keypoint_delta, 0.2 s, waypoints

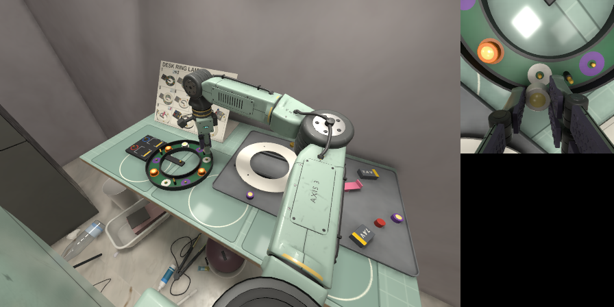R -92 446 514, 0 100 0, -31 0 95, 24. Base. Head 28 43. Camera 520, 0 68 73, 100 0 0

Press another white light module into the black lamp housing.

R495506501496500510502500491 B500500500
